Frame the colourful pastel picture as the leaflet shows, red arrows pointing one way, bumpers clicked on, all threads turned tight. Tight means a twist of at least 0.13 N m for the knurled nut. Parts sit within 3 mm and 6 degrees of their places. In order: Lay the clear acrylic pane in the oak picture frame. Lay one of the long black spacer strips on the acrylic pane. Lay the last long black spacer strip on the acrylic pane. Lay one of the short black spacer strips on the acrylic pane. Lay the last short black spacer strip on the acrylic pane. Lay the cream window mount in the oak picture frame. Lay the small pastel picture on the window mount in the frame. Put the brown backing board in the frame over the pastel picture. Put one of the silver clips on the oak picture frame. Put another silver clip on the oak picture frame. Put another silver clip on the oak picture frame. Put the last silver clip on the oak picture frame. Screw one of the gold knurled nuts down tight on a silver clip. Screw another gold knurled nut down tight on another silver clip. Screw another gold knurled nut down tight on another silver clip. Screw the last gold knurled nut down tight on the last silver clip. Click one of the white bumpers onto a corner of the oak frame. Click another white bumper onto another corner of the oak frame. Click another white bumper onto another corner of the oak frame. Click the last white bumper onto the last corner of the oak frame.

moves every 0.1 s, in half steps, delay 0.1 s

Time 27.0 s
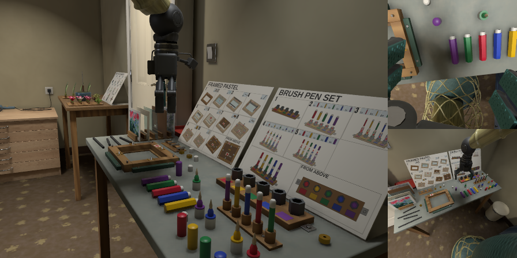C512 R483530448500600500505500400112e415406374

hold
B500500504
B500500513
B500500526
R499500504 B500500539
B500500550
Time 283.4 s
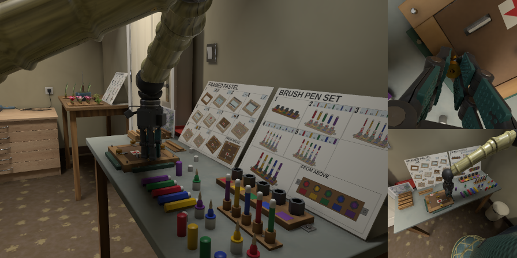C512 R468570478500600500554500584016e499460375

R500500500500602500500
R500500500500604500500e482468513
R500500500500606500500e482470515
R498500500500606500500
R498500500500604500500e475462518
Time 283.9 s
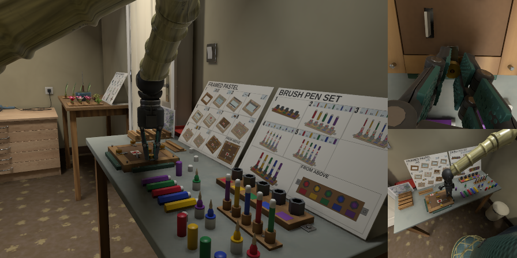C512 R468570478500600500600500500016e493450379

R498500500500604500500e475466518
R498500500500606500500
R498500500498608500500e466458526
R498500500498610500500
R498500500500610500500e458454531
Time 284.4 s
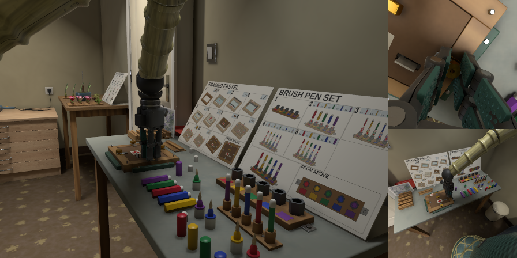C512 R468570478500600500552500414016e484439385

R498500500500612500500
R498500500500614500500e449452538
R498500500498614500500
R498500500498614500510e436452544
R498500500498584500508
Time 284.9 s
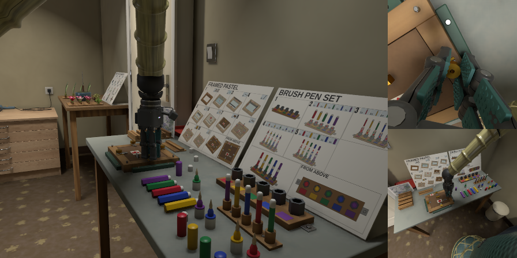C512 R468570478500600500448500415017e470426395

R498500500498536500500
R502500502500508498500
hold
R498498500500468500500e524514484
R498498500500422500500e553536463
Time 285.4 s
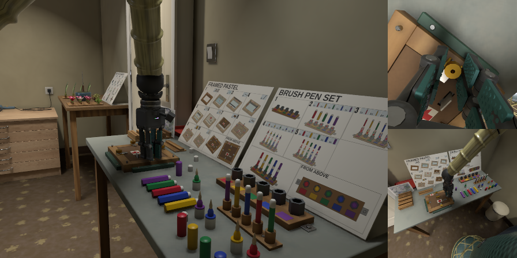C512 R468570479500600500442500418024e468425396

R502502498500394500500
R502502500500388500500e560552458
R498498502500390500500
R500500500500392500500e549550466
R500500500500390500500
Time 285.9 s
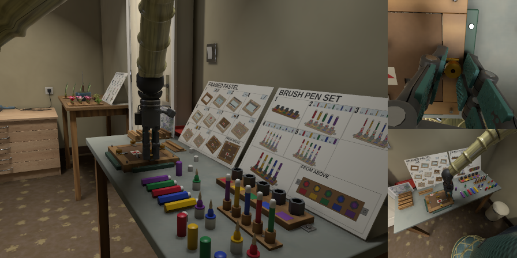C512 R468570478500600500541500409024e484438385

R500502500500392500500e540548473
R500500500500394500500
R498500500500396500500e533544479
R498500500500396500500
R500502500500396500500e525540482
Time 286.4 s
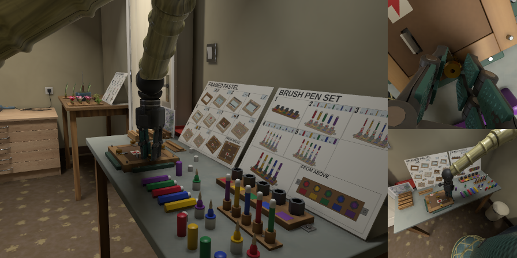C512 R468570478500600500599500488024e493450379

R500500500500398500500
R500500500500398500500e520536487
R498500502500398500500e520536487
R498502500500398500500
R500500500500396500500e517532489
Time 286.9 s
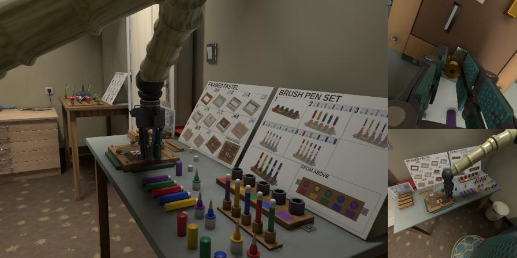C512 R468571478500600500565500576024e498459375

R500498500500396500500
R500500500500398500500e515530490
R498502500500398500500
R498500500500398500500e513528492
R500500500500396500500
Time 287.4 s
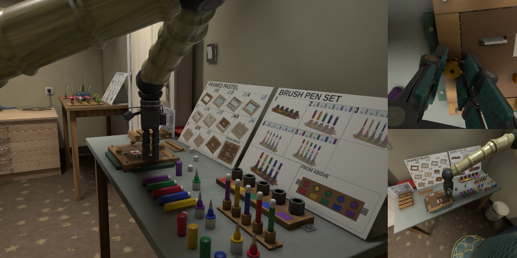C512 R468571478500600500472500596024e502468372

R500500500500396500500e511524490
R500500500500398500500
R498500500500398500500e509524494
R498498500500400500500
R500500500500432500500
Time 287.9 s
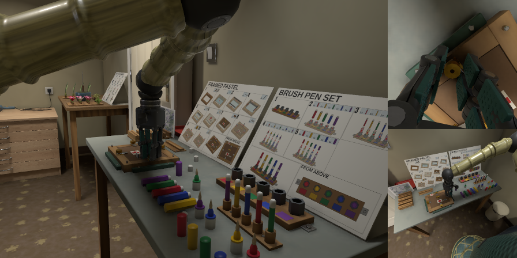C512 R468571478500600500404500530024e505473371

R500500502500474500500
hold
hold
R498500500500502500476
hold
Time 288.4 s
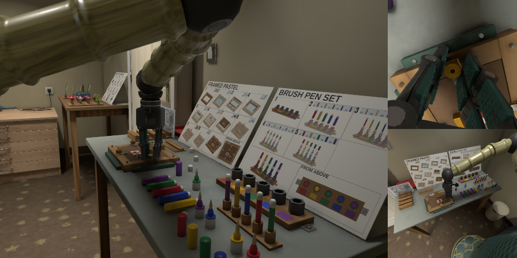C512 R468571478500600500402500519024e505474371

R500498500500500500500
hold
R500498500500502500500
R500498500500534500500e500500498
R498498500500576500500
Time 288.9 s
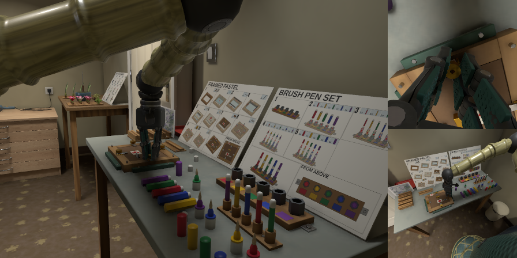C512 R468571478500600500404500529016e505474371

R498498500500596500500e494482503
R498498500500600500500
R500498500500600500500e492478503
R500498500500600500500
R500498500500600500500e491478506
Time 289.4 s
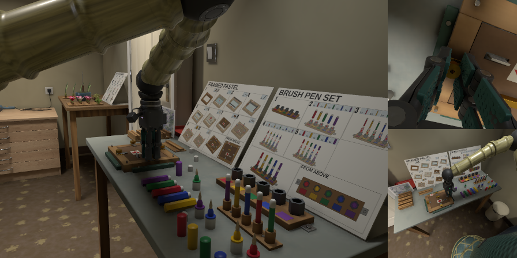C512 R468571478500600500467500595016e502467373

R498498500500600500500
R498498500500600500500e489476506
R498498500500600500500
R500498500500600500500e485472508
R498498500500600500500e485472510
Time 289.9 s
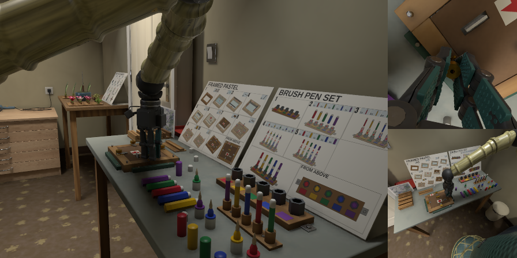C512 R468571478500600501559500581016e499461375

R498498500500602500500e484470513
R498498500500604500500
R498498500500606500500e480466513
R498498500500606500500
R498498500500604500500e476464516
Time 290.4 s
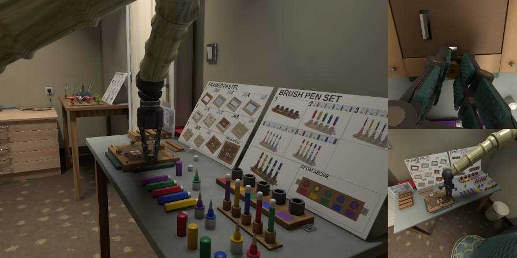C512 R468571478500600501600500494016e494451379

R498498500500604500500
R498498500500604500500e471460521
R498498500498604500500
R498498500498606500500e465458524
R498498500500608500500
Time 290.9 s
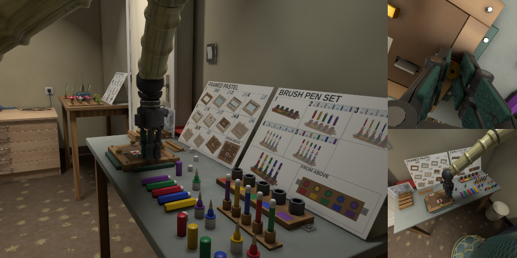C512 R468571478500600500548500412016e485440384

R498498498500610500500e456452531
R498498498500614500500
R498498500498614500500e441448540
R498498500498614500500e438454542
R498498500500594500510
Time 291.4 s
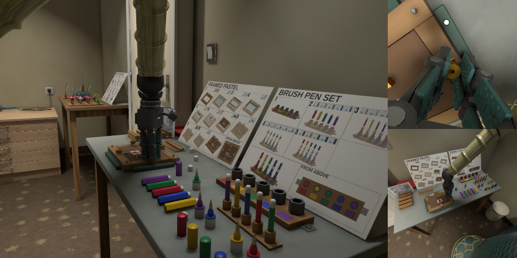C512 R468570478500600500445500416016e471427394

R498498498500548500508
hold
R502500500
R500500502498478498500e519512491
R498500500498432498500
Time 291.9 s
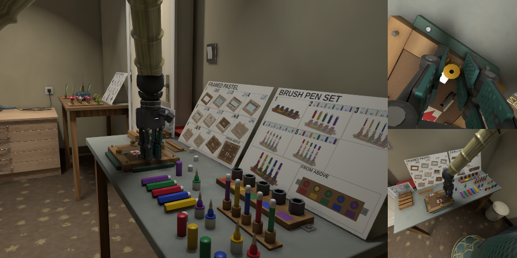C512 R468570478500600500433500425024e468425396

R500500500500398500500e559544460
R500502500500388502500
R500500500500388500500e559554460
R500500502500390500500
R500500500500392500500e546550469
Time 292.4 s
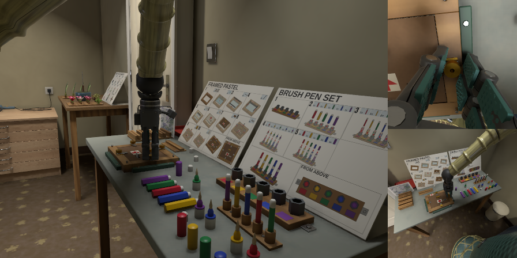C512 R468570478500600500530500404024e483438386

R500500500500392500500
R498500500500392500500e534544474
R498500500500396500500
R500502500500398500500e529542479
R500500500500398500500
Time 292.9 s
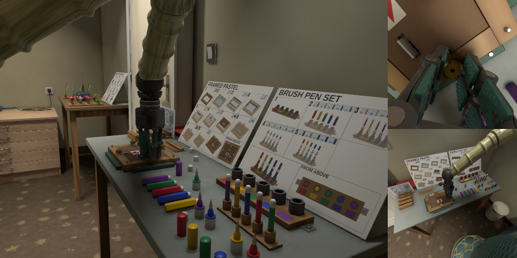C512 R468570478501600500597499475024e493450379

R500500500500396500500e525538482
R498500500500396500500
R500500500500398500500e520534487
R498500500500398500500
R500500500500396500500e516532487
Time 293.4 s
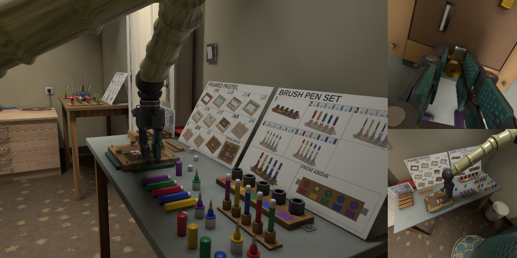C512 R468571478500600500574500568024e498459375

R500500500500398500500
R500500500500398500500e513530492
R498500502500396500500e515532492
R500500500500396500500
R500500500500398500500e511526492
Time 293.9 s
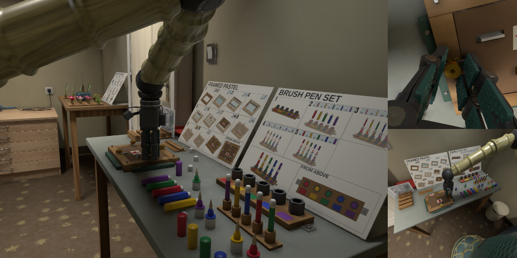C512 R468571478500600500483500599024e502467372

R498500500500398500500
R500500500500398500500e509524494
R500500500500398500500
R500500500500398500476e509524494
R498500500500424500500
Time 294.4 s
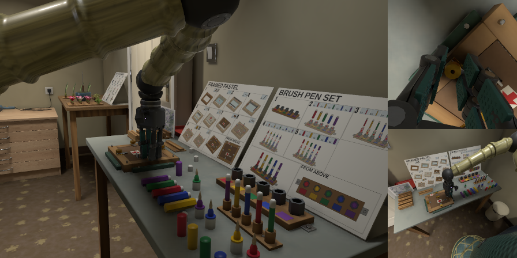C512 R468571478500600500409500540020e505474371

R498500502500466500500
hold
hold
R498500500500528500500
R498500500500570500500e496488503
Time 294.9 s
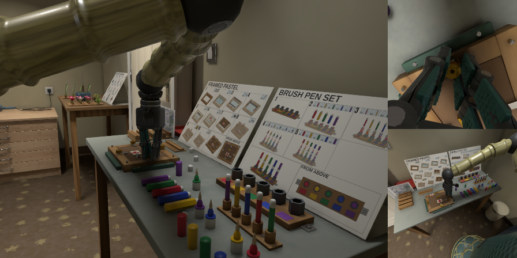C512 R468571478500600500406500534016e505473371

R498500500500594500500
R498500500500600500500e494482501
R498500500500600500500
R500500500500600500500e491478506
R500500500500600500500
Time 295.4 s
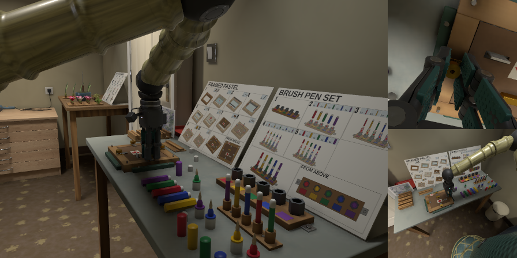C512 R468571478500600500472500596016e503468372

R500500500500600500500e489476508
R500500500500600500500e489478508
R500500500500600500500e489476508
R500500498500600500500
R500500498500602500500e485472508
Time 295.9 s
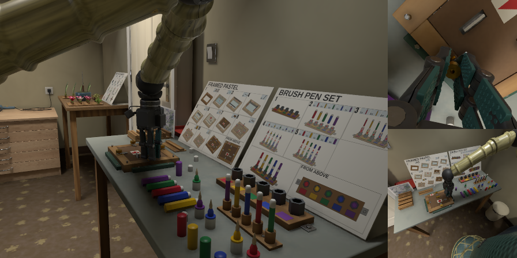C512 R468571478500600501563499578016e499461374

R500500498500602500500
R500500498498602500500e484470513
R500500498498606500500
R500500498498606500500e478464516
R500500498498604500500e478466516
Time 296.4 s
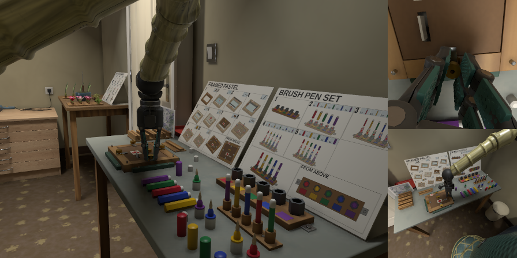C512 R468571478500600501599500489016e494452378

R500500498498604500500e475464518
R498500498498606500500
R498500498498608500500e467456523
R498500498498610500500e468458525
R498500498498610500500
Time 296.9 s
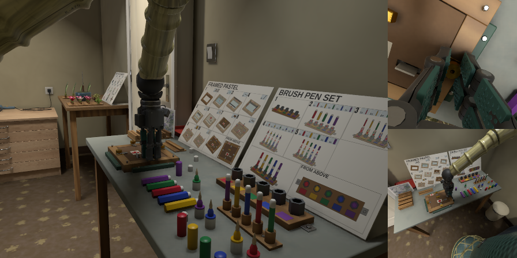C512 R468571478500600500542500409016e486441384

R498500498500610500500e454452531
R496500499500612500500
R496500499498614500500e442450542
R496500501498616500500e440452544
R496500501498610500500
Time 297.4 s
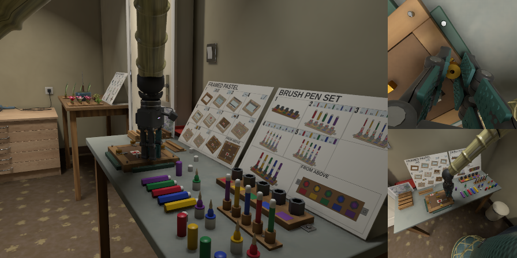C512 R468570478500600500440500420016e472427394

R496500501500594500500e440460544
R496500501500568500500e445466539
R498500500500534500500
hold
R498500500500504500500
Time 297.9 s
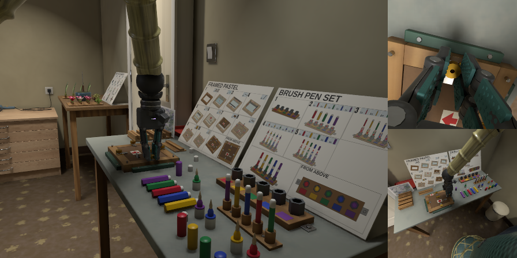C512 R468570478500600500409500459017e461420402

hold
hold
R498500498500500500510
R498500498500500500507
R498498500
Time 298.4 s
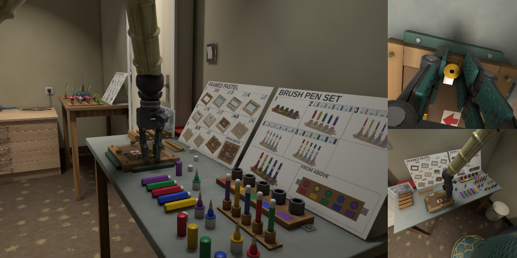C512 R468571478500600501408500460026e460420402

hold
R500500500500482500500
R500500500500442500500e540524473
R500500500500410500500
R502502500500400500500e564544457
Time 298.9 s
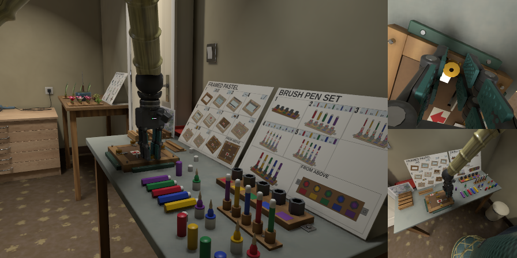C512 R468570478500600500431500428024e467424397

R500500500500400500500
R498500500498400500500e557548461
R498500500500398500500
R500500500500398500500e549548466
R500500500500414500500
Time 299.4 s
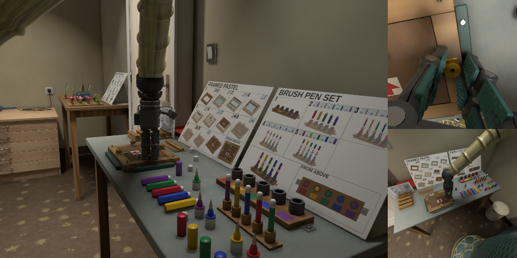C512 R468570478500600500521500402024e482437386

R500502500500454500500
R500500500500488500476
hold
hold
hold
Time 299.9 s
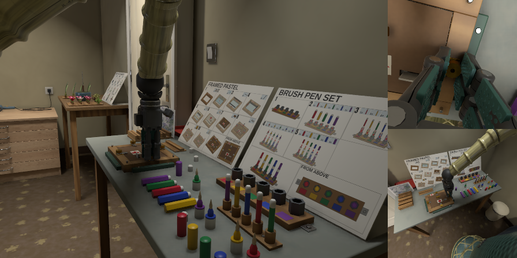C512 R468571478500600500541500409017e485439385

R500500500500518500500
R500500500500562500500e476476518
R498500500498594500500
R498500500498594500500e456460531
R498500500500576498500
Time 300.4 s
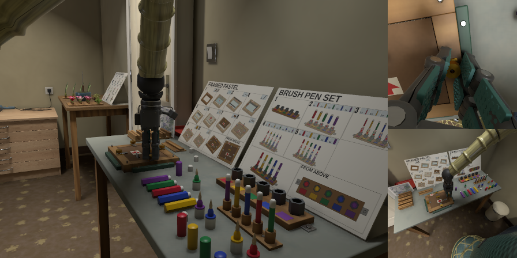C512 R468570478499600500486500401016e478433389

R498500498500542498500e478480516
hold
hold
hold
R498500500500504500510
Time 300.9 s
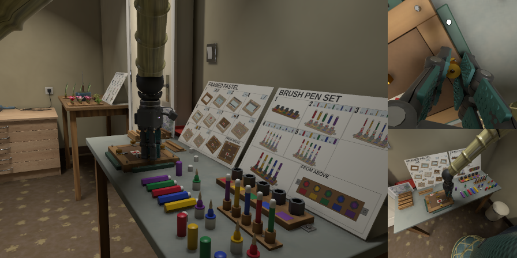C512 R468570478500600500470500405016e476430391

hold
hold
hold
R500494500
R500482500
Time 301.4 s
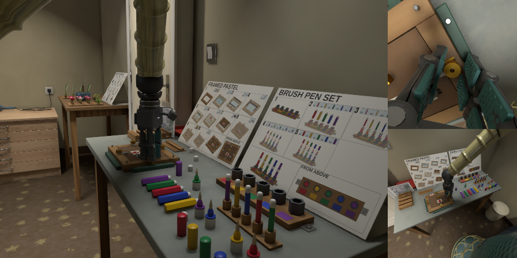C512 R468570478500600500468500405026e475430391

R508470497500498500500
R533462493500486500500
R561466488500472502514e535524442
R590486482498458502500e553546437
R606506479500450500500e556558443
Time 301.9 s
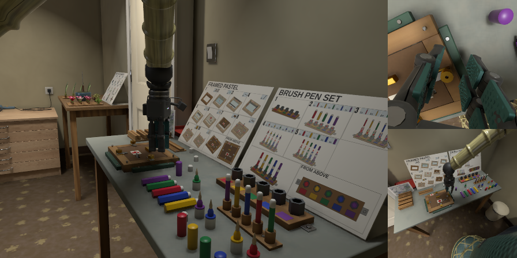C512 R480562475500600500488500401040e481433379

R602512480500452498500e551556449
R584508483500460498500
R559506489500472500500
R535504492500484500500
R514500498500492498500
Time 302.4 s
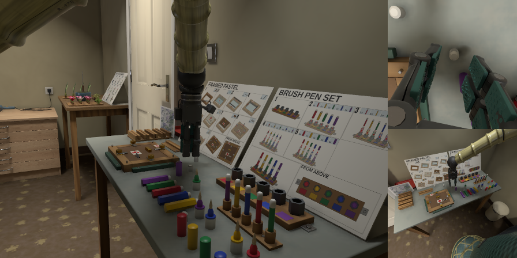C512 R501565471499600500520500402040e491445369

hold
R498500500
hold
R498500502
R498500502500500500485
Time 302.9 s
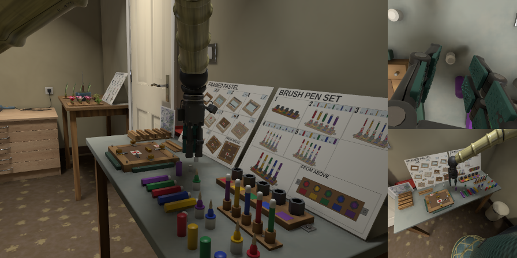C512 R501565471500600500522500402040e491444369

R496508501
R496520501
R494536501e508516511
R494550501500502500500e513522516
R496548499e511518517
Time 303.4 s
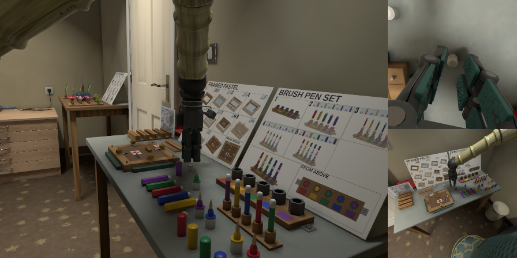C512 R500572471500600500521500402025e492447372

R498536500e506512513
R498520500e503510508
R500506500
hold
R500498500500500500475
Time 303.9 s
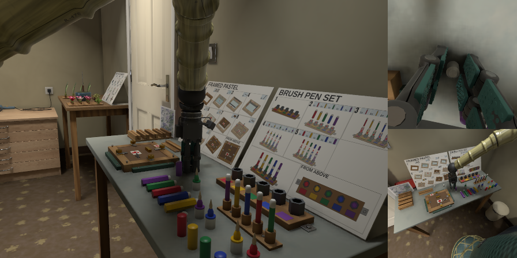C512 R500578471500600500521500402025e493450374

hold
hold
hold
hold
hold
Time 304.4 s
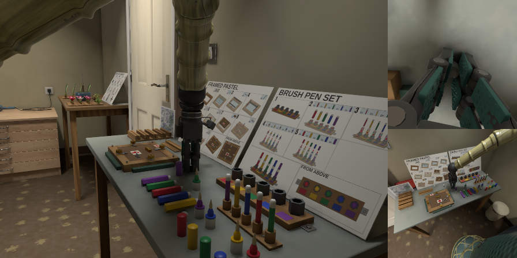C512 R500578471500600500521500402011e493450374

R498482500
R498462502
R490434514e486472488
R478424528500500500500e482470499
R460452557e480476540
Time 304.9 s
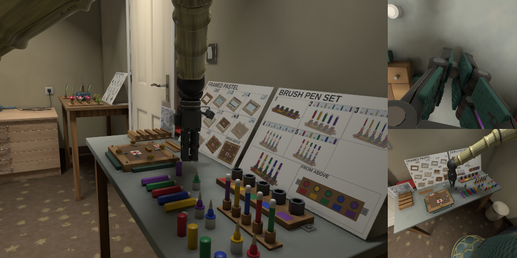C512 R498565474500600500521500402011e490444372

R445492577e484492575
R454510568e487500571
R470508543e492502542
R486502516
R495500505
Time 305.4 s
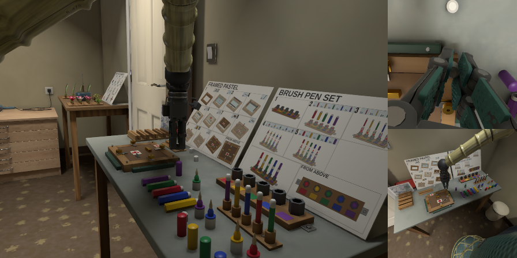C512 R488564488500600500521500402011e487443386

hold
R498500502
R498500500
R491506497
R487512496
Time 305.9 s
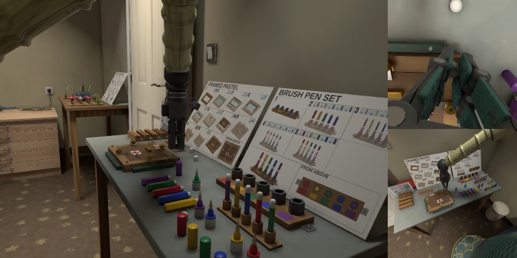C512 R487565488500600500521500402011e487443387

R487516496
R489518498
R496518499
R500516498
R502514498e506510501
